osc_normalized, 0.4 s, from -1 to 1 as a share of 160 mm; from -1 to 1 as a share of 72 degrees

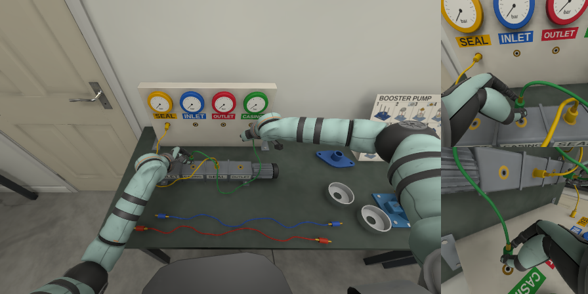R 594 -195 148, 73 -41 -55, 12 87 -48, 5, tips 15 25 105, 16 49 106, 5 38 53. L 512 64 113, 15 -62 -77, -97 -23 0, 6, tips 13 -26 104, 13 -50 105, 5 -38 53. Base. Head -6 47. Camera 90 -9 658, 65 -7 -75, -10 -99 0

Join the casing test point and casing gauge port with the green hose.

[0.036, -0.007, 0.006, 0.003, 0.024, 0.027, 1.00, 0.000, 0.000, 0.000, 0.000, 0.000, 0.000, 0.000, 0.000, 0.000, -0.005, -0.003, -0.034, -0.071, -0.018, 0.000, 1.00, 0.000, 0.000, 0.000, 0.000, 0.000, 0.000, 0.000, 0.000, 0.000, 0.000, 0.000, 0.000, 0.000, 0.000]
